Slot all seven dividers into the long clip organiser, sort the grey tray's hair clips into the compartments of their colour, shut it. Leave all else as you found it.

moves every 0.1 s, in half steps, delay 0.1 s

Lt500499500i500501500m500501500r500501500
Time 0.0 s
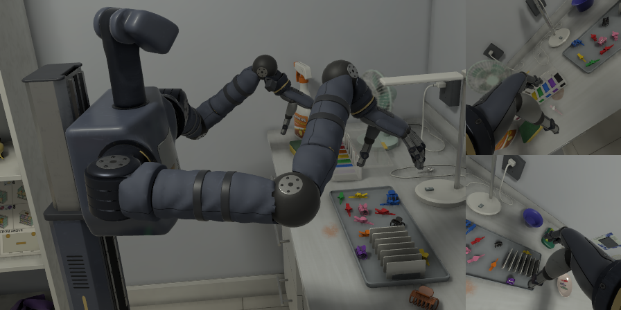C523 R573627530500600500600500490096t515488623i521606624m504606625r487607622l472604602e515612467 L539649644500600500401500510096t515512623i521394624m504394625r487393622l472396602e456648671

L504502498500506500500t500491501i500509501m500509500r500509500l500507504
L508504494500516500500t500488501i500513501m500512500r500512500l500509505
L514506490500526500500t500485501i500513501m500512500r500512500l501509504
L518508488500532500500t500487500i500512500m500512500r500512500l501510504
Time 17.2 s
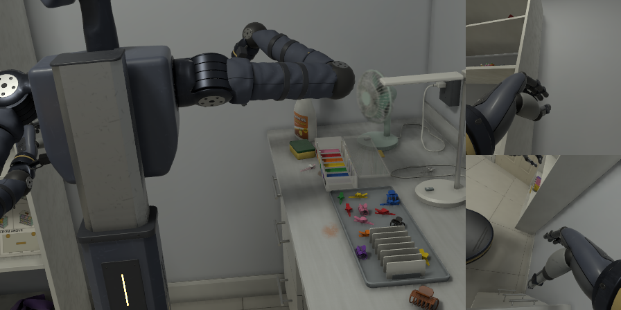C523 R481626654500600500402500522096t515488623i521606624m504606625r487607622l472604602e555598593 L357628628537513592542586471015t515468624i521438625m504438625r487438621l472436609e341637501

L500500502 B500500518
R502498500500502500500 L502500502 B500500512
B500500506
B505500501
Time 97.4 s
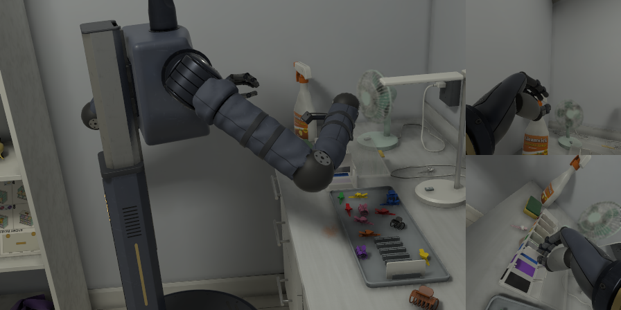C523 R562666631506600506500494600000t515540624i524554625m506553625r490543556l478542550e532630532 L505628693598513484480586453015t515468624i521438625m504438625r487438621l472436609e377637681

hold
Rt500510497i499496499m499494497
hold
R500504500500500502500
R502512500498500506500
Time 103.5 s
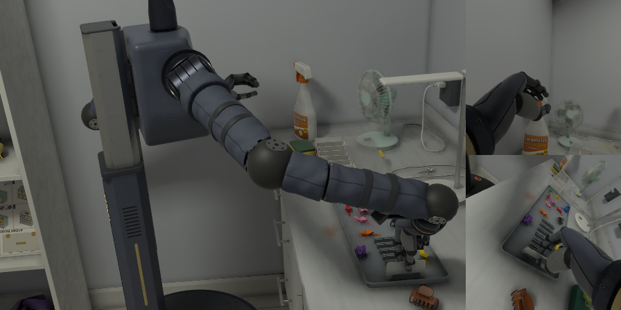C523 R577675505500600500497500600009t515535625i524559625m506559625r490540566l479539559e508606491 L505628693598513484480586453015t515468624i521438625m504438625r487438621l472436609e377638681

Rt500506500i500494500m500495500
Rt500503500m500499500
Rt501505498i499498499m500498499
Rt501510496i498497498m500496497r500500497l500500498
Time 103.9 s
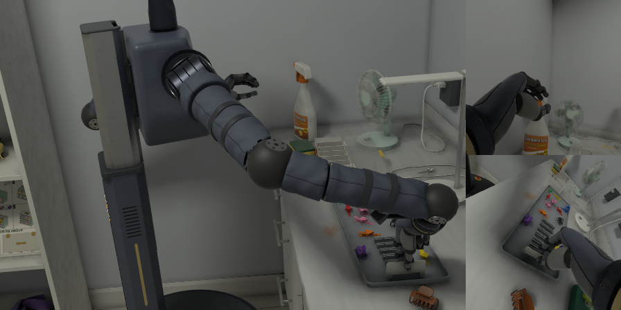C523 R577675505500600500497500600000t515539625i524554626m506554626r490540566l479539559e508606491 L505628693598513484480586453015t515468624i521438625m504438625r487438621l472436609e377638681

Rt501512495i498495497m500495496
Rt501510496i499495498m500495497r500500497l501500497
R500492500t501510496i499494498m500494498r500500497
R500480500l501501498
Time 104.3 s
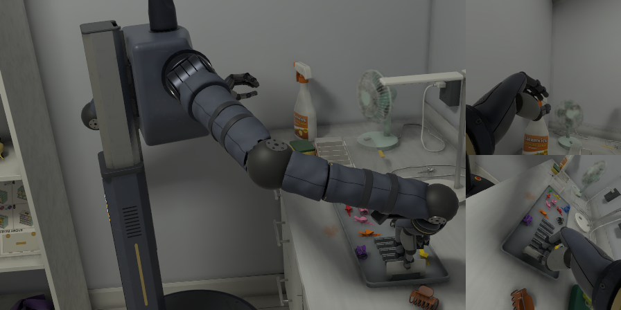C523 R577675505500600500497500600000t515541624i523554625m506554625r490540562l479539556e508606491 L505628693598513484480586453015t515468624i521438625m504438625r487438621l472436609e377638681

R500464500r500500497l500500498
R500450500
R498442514r500500497l500500498
R495442538
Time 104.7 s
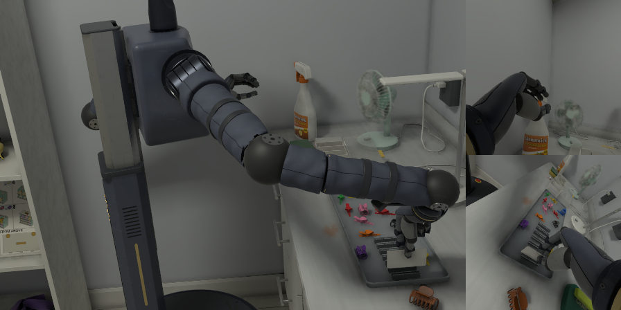C523 R578666506500600500497500600000t515540624i523553625m507553625r491540559l479539554e507603489 L505628693598513484480586453015t515468624i521438625m504438625r487438621l472436609e377638681

R489456566500502498500
R487476590i499495498r499501499l500501498
R486490604502502498500
R486496610504502498500
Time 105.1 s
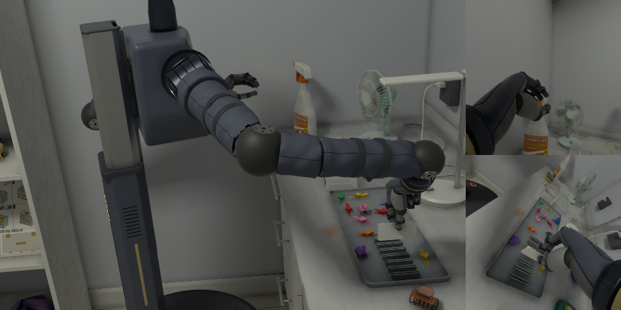C523 R575658521501600500498500600000t515540624i523553625m507553625r490541557l479540552e503596486 L505628693598513484480586453015t515468624i521438625m504438625r487438621l472436609e377638681

R484496610504502498500r500501499l500501499
R484496610504502498500
R484494610
R484494608502502496500r500502499
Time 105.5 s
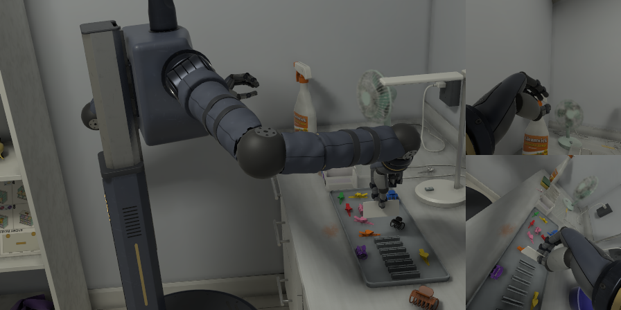C523 R572658545502600502499498600000t515540624i523553625m507553625r490542556l478542551e504598487 L505628693598513484480586453015t515468624i521438625m504438625r487438621l472436609e377638681

R486494608502502496500
R486494608504502498500e530532526
R486494610504502498500
R484494610502502496500
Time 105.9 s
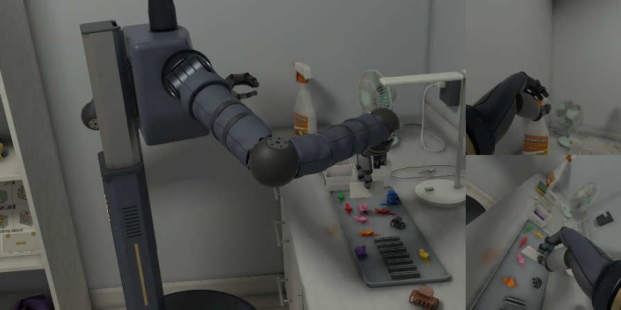C523 R569656568504600503501497600000t515540624i523553625m507553625r490543556l478542551e509605491 L505628693598513484480586453015t515468624i521438625m504438625r487438621l472436609e377638681

R484494610
R486492608502502498500
R486494608504502498500
R484494608502502496500
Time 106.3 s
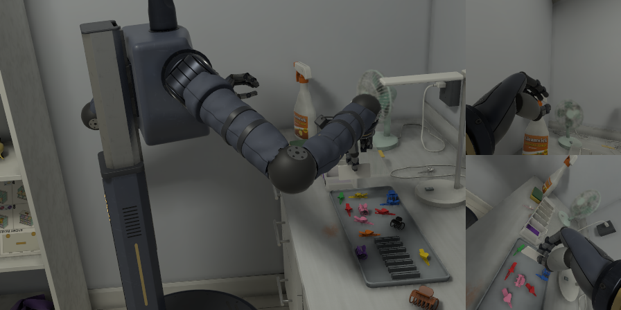C523 R566655592506600504502496600000t515540624i523553625m507553625r490543556l478542551e518614501 L505628693598513484480586453015t515468624i521438625m504438625r487438621l472436609e377637681

R484494606502502496500
R484494604
R487504588502502498500
R491518564
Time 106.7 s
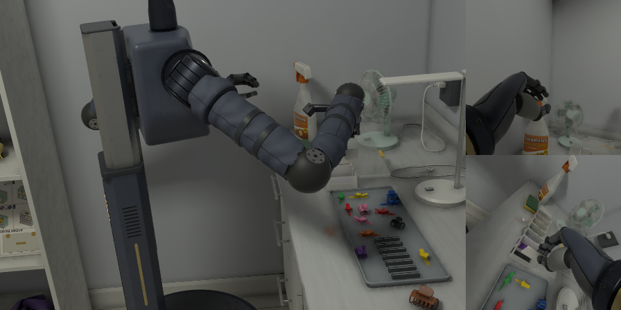C523 R563654615508600505503495600000t515540624i523553625m507553625r490543556l478542551e528622516 L505628693598513484480586453015t515468624i521438625m504438625r487438621l472436609e377637681

R495528536502500498500
R498528512
R498524500
R498522498
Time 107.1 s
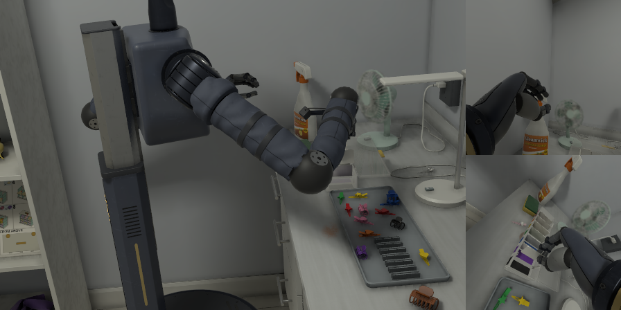C523 R562660622509599505503494600000t515540624i523553625m507553625r490543556l478542551e530627523 L505628693598513484480586453015t515468624i521438625m504438625r487438621l472436609e377637681

R500516500i499496499m499494497
hold
hold
hold
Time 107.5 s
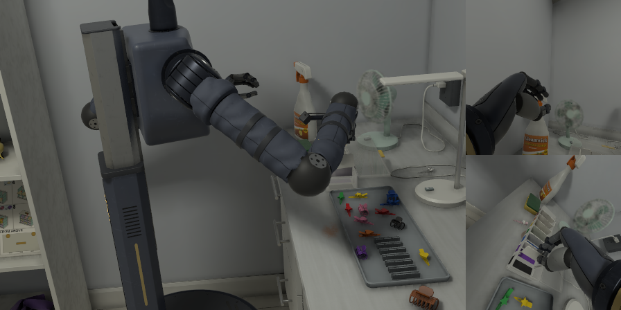C523 R562662622509599505503494600000t515541624i523554626m507553625r490543556l478542551e529628523 L505628693598513484480586453015t515468624i521438625m504438625r487438621l472436609e377637681

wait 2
R502500500500494502500
R502498500500490504500
R502498502500492504500
hold
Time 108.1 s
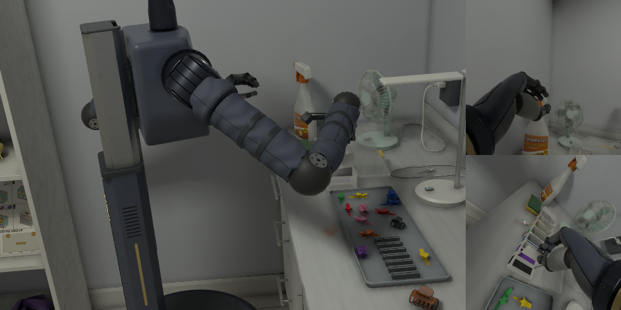C523 R562662622507600506500494600000t515541624i523554626m506553625r490543556l478542551e529628524 L505628693598513484480586453015t515468624i521438625m504438625r487438621l472436609e377637681

hold
hold
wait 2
R500502500500498500500
R500504500
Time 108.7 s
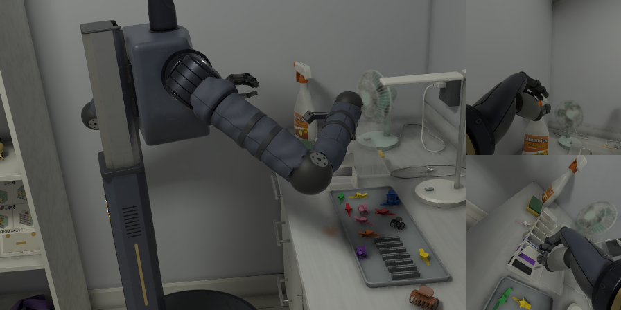C523 R562662622506600506498494600000t515541624i523554626m506553625r490543556l478542551e530628524 L505628693598513484480586453015t515468624i521438625m504438625r487438621l472436609e377637681

R500506500
R500508500
R500508500
R498508500
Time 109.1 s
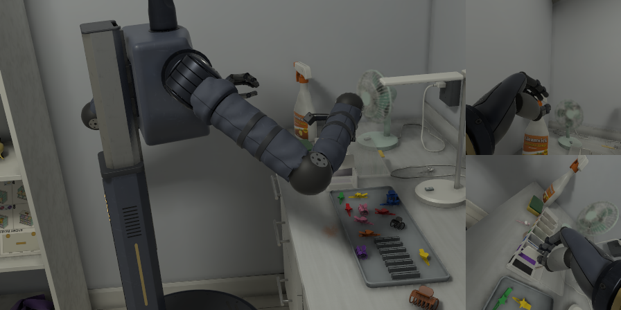C523 R562663622506600506497494600000t515541624i523554626m506553625r490543556l478542551e529628524 L505628693598513484480586453015t515468624i521438625m504438625r487438621l472436609e377637681

R498506500500500502500
R498504500500500504500
R500504500500500504500
R502506500500500504500
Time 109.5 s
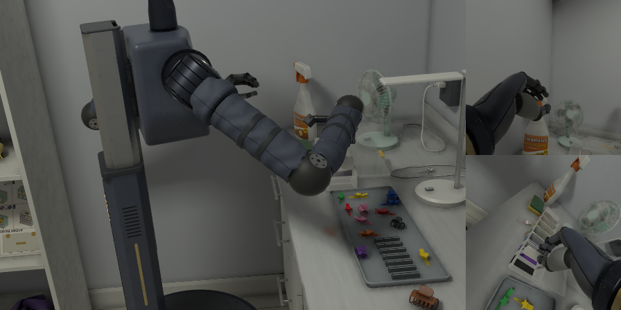C523 R562665622505600506498494600000t515541624i523554626m506553625r490543556l478542551e529628524 L505628693598513484480586453015t515468624i521438625m504438625r487438621l472436609e377637681

R502508500500500506500
R502506500
hold
hold
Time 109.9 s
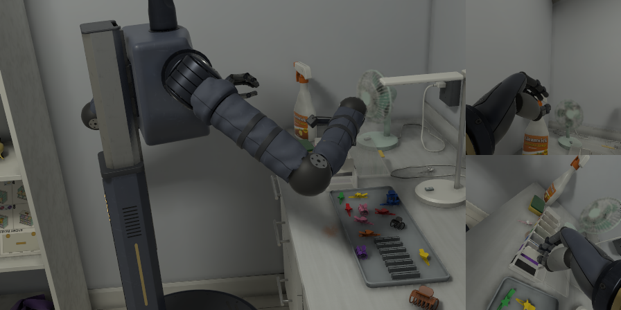C523 R562666622502600506498494600000t515541624i523554626m506553625r490543556l478542551e529629525 L505628693598513484480586453015t515468624i521438625m504438625r487438621l472436609e377637681

hold
R502508498502500504500
R504518498504500508500
R504526498504500508500
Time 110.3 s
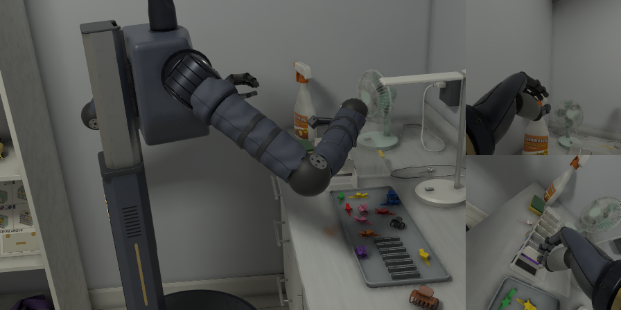C523 R562667622500600507498493600000t515541624i523554626m506553625r490543556l478542551e529629525 L505628693598513484480586453015t515468624i521438625m504438625r487438621l472436609e377637681

R502528500
R500526500
R500522500
R500516500
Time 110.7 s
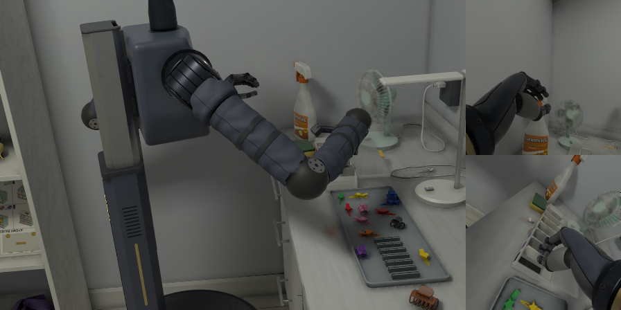C523 R563673622497600509498491600000t515540624i523554626m506553625r490543556l478542551e528631526 L505628693598513484480586453015t515468624i521438625m504438625r487438621l472436609e377637681

R500512500
hold
hold
R500500500t501507498m499496498
R500496500t500502499i500499499m500499499
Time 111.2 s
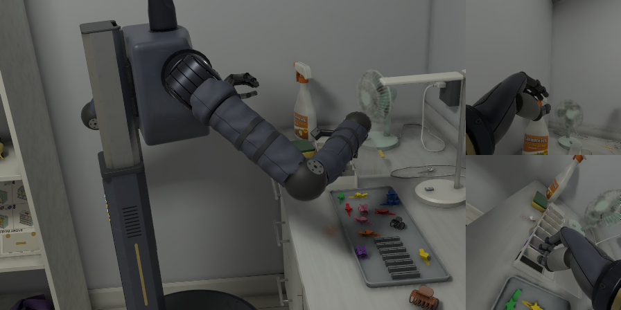C523 R563675622497600509498491600000t515540624i523554626m506553625r490543556l478542551e527632526 L505628693598513484480586453015t515468624i521438625m504438625r487438621l472436609e377637681

R500490500t500499500i500501500m500501500
R500482500t500498500i500502500m500502500
R500466500t500497500i500503500m500503500
R502452494500500498500t500497500i500504500m500503500
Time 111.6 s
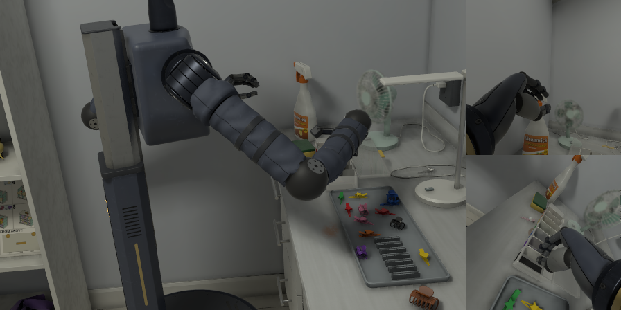C523 R562673622497600509498491600001t515538624i523555626m506555625r490543556l478542551e527632526 L505628693598513484480586453015t515468624i521438625m504438625r487438621l472436609e377637681

R510456472498506490500m500503500r500499502l500499501
R515470448496514482500m500502500r500496504l501498505
R519486428496518476500t500499500m500502500r500499505l500499504e473468430
R523496418494520474500r500499503l501498504
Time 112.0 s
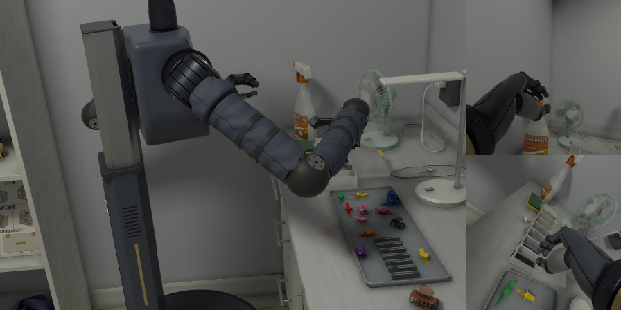C523 R565664616505600507503493600008t515536624i523559626m506558625r490542558l478540552e527627520 L505629693598513484480586453015t515468624i521438625m504438625r487438621l472436609e377637681

R525502416494520472500t500499500r500501504l500499504
R525502416492520472500l501500504
R525504416490522472500r500500503
R525504418490522472500
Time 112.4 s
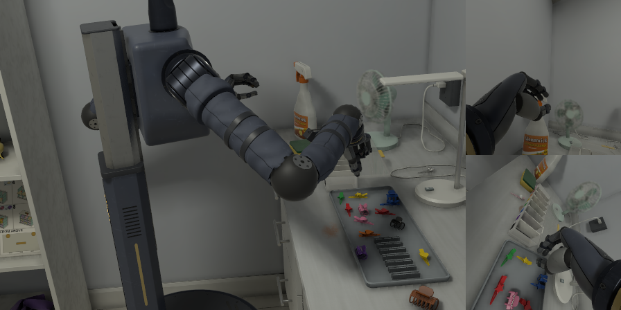C523 R570664598525597500516496599009t515535624i523559626m506559625r490541563l479539558e518620504 L505628693598513484480586453015t515468624i521438625m504438625r487438621l472436609e377638681

R523502422490520474500r500500502l500500501
R523502428490518478500r500499501
R519504442490514482500r500499501
R513502458492510486500
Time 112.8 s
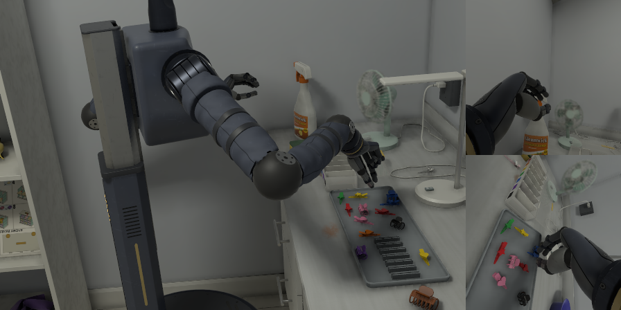C523 R576664580542590488531499595009t515535624i523559626m506559625r490541565l479539560e510614495 L505628693598513484480586453015t515468624i521438625m504438625r487438621l472436609e377638681

R506500478496506492500
hold
hold
hold
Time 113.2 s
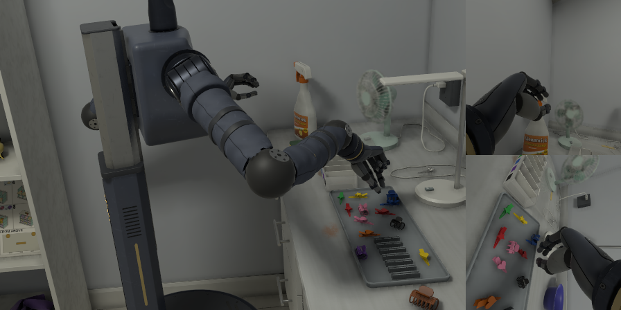C523 R578664574547586482535500594009t515535624i523559626m506559625r490540566l479539560e507611492 L505628693598513484480586453015t515468624i521438625m504438625r487438621l472436609e377638681

Rt500498501i500503501m500499500
Rt500489503i500514503m499492493
Rt500473502i497530502m499483476
Rt500462499i494537498m500485460
Rt500466496i494530495m501495462
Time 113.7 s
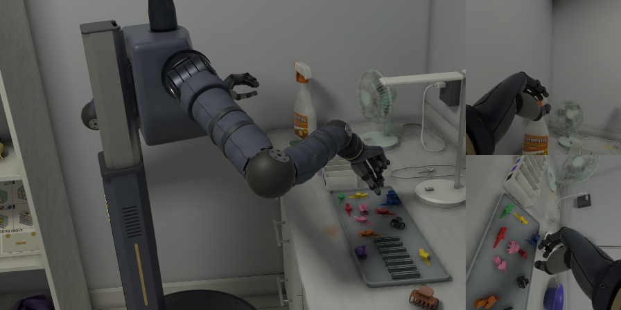C523 R578664574547586482535500594025t515522627i523575629m505549614r490540566l479539560e507611493 L505628693598513484480586453015t515468624i521438625m504438625r487438621l472436609e377638681

Ri495516496m501500478
hold
Rm500501497
Ri499500500
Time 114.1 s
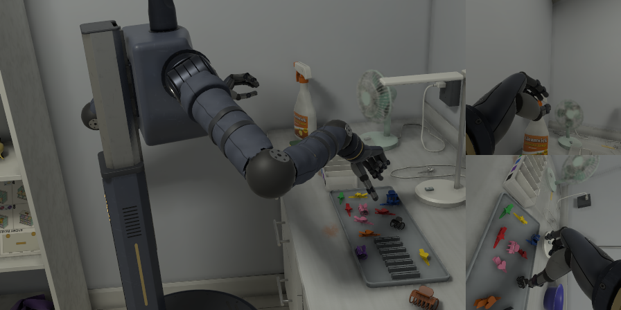C523 R578664574547586482535500594069t515489623i516606624m506542576r490540566l479539560e507612493 L505628693598513484480586453015t515468624i521438625m504438625r487438621l472436609e377638681

hold
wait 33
R502518504500502500500t500504501i500499500
R504534508500504500500t500515502i500491502
R502538508t500517501i500488501
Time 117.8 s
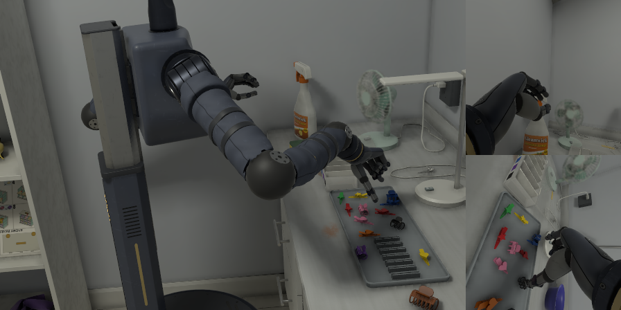C523 R578667575547587482536500593068t515491623i515604624m506544575r490540566l479539560e507613493 L505628693598513484480586453015t515468624i521438625m504438625r487438621l472436609e377638681

R502532502t500513501i500485501
R500518500t500511500i500488500
Rt500513500i500488500
Rt500512500i500488500
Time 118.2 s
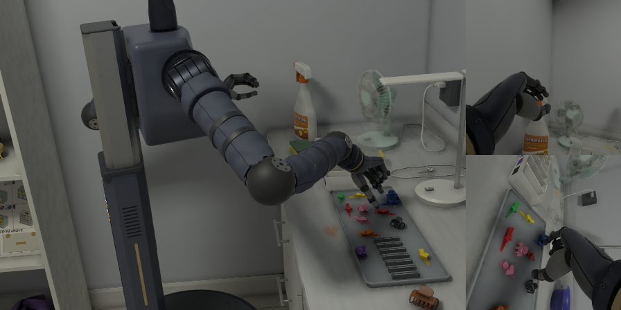C523 R579672575546587481537500593040t515510625i515586625m506544575r490540566l479539560e507617495 L505628693598513484480586453015t515468624i521438625m504438625r487438621l472436609e377638681

R500500500t500510500i500488500
Rt500509500i500488500
Rt500509500i500488500
Rt501501499i500497499
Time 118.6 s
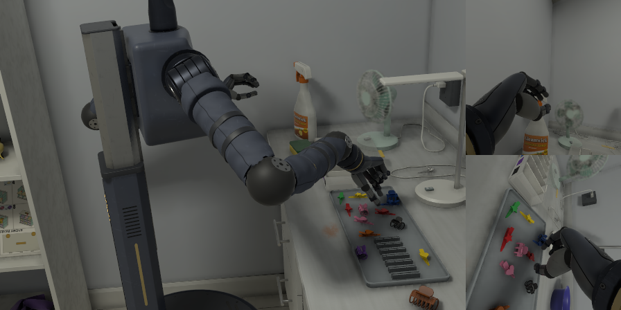C523 R579672575547587481537500593019t515523625i515570626m506544575r490540566l479539560e507617495 L505628693598513484480586453015t515468624i521438625m504438625r487438621l472436609e377638681

Rt501506498i501493498m500500498r500500499l500500499
Rt500500499i500499500m500500499r499500500l500499500
Rt500504500i500496500l500500499
Rt500507499i500493499m500500497r500501498l500500498
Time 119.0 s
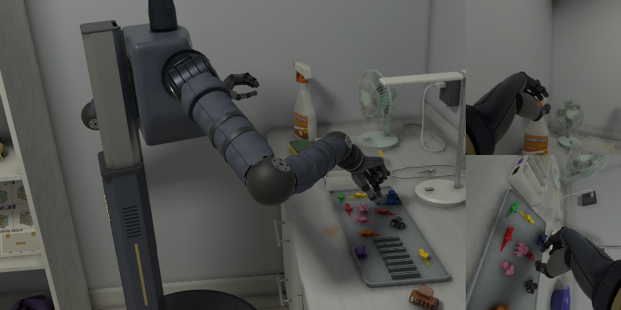C523 R579672575547587481537500593012t515527623i516565625m506544573r490540565l479539559e507617495 L505628693598513484480586453015t515468624i521438625m504438625r487438621l472436609e377638681

Rt501510498i501490497r500500497l501500497
R500502500t500499501i500502501m500500502r500500501l501500501
R496516502t500497501i500503501m500500503
R494532504t499496502i499506502l500500502
